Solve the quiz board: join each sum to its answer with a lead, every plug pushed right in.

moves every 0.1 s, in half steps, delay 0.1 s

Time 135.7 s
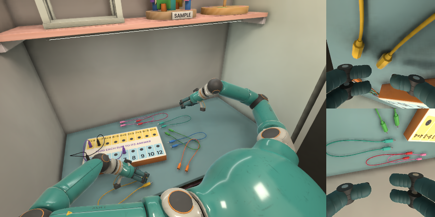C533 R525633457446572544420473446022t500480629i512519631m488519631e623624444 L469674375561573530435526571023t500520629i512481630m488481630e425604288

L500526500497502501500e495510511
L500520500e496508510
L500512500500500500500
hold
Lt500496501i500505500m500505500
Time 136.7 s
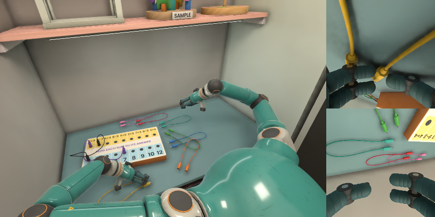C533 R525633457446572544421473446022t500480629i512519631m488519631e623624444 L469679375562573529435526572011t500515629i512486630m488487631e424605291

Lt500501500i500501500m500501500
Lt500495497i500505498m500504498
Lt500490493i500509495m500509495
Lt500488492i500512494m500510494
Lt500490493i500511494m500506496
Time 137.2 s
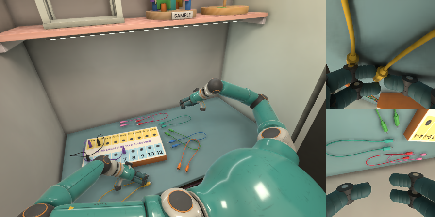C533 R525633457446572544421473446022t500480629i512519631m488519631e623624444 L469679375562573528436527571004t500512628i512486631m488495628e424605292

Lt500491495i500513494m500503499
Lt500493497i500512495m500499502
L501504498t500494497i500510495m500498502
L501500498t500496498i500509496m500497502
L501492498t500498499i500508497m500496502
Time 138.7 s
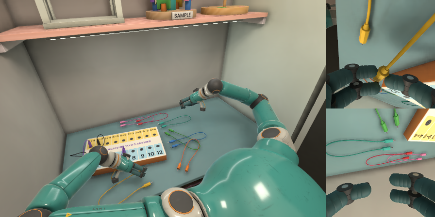C533 R525633457446572544421473446022t500480629i512519631m488519631e623624444 L468664376560575528435525571006t500513629i512488631m488493629e425602287

L464414538482500543500t500497499e502462560
L451422547479500551500t500498499e506454584
L443434556476502556500t500497499e512452605
L437446562474502559500i500504498m500501500e522450618
L434456567473500561500e534452621
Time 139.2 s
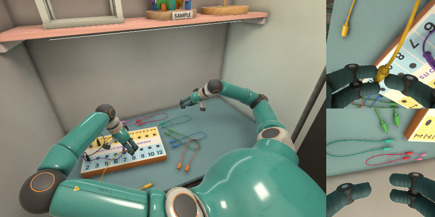C533 R525633457446572544420473446022t500480629i512519631m488519631e623624444 L455643387520597511428507569006t500513629i512488631m488493629e427592305

L433466569474500564500t500496498i500505498e546458622
L431476567474502564500m500501500e554468620
L431482567472502563500e562478615
L432490566472502563500e566492613
L433498564471502564500t500497498e569508608
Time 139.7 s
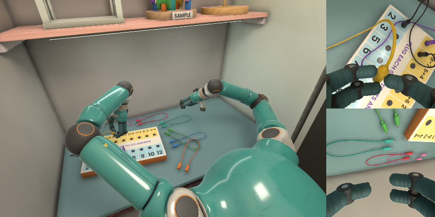C533 R525633457446572544420473446022t500480629i512519631m488519631e623624444 L435634405463592486431483570005t500513630i512488631m488494629e439582337

L434504562471502564500t500498499i500505498m500499501e573524606
L440510557470502562500i500504498e572538596
L458512540477502547500
L475512524485502531500t500499499
L486508510492502516500i500503498
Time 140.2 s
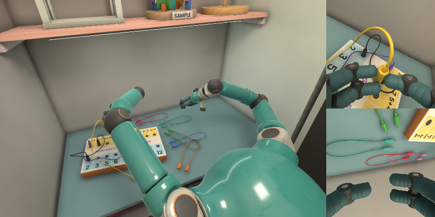C533 R525633457446572544420473446022t500480629i512519631m488519631e623624445 L419634418425557468443469576005t500513630i512488631m488494630e457588363

Lm500498501
Li500503499
hold
Lt500498499m500500499
L500502500i500503498
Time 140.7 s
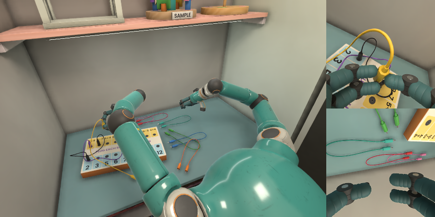C533 R525633457446572544421473446022t500480629i512519631m488519631e623624444 L418634419422553467445468577006t500513630i512488631m488492630e459590365

L500504500
L500504500t500497499m500500501
Lm500500501
hold
Li500504498
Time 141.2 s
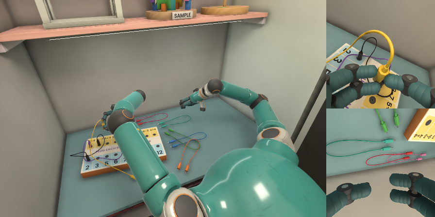C533 R525633457446572544420473446022t500480629i512519631m488519631e623624444 L418635419422553467446468577006t500513630i512488631m488493630e459590365

hold
L505500510499500497500
L518500528500500496500t500498498
L526512541499500490500i500503498
L526530541498500485500t500499499
L519552529500500486500t500498499
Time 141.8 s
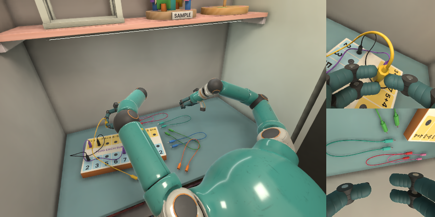C533 R525633457446572544420473446022t500480629i512519631m488519631e623624444 L421636424424556467444470577006t500513630i512488631m488493630e464594370

L510570514i500504498
L502580504501500498500
L499582502501502498500e496536507
L500572500
L501554498
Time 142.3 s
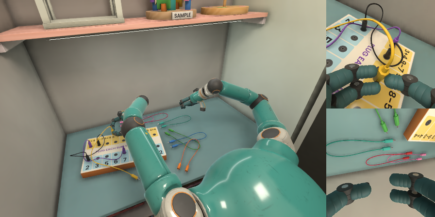C533 R525633457446572544421473446022t500480629i512519631m488519631e623624444 L424655428428561467442474577006t500513630i512488631m488493630e466605375

L500536500
L500514500
hold
hold
hold
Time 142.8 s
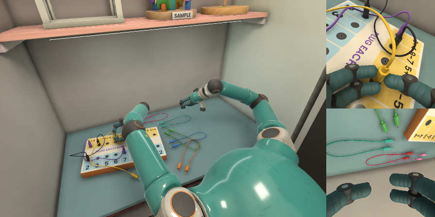C533 R525633457446572544421473446022t500480629i512519631m488519631e623624444 L424663428428561467443474578006t500513630i512488631m488493630e466610375

hold
hold
L500496500
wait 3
L499504502
L499506502
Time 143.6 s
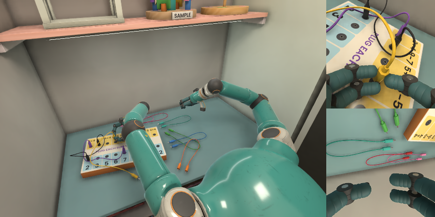C533 R525633457446572544421473446022t500480629i512519631m488519631e623624444 L424662428428561467443474578006t500513630i512488631m488493630e466609375

L502508501
L502506501t500496498
L500506500502500497500t500493496i500507497m500502499
L500506500504500490500t500490493i500510495m500505497
L500506500507500481500t500492495i500509496
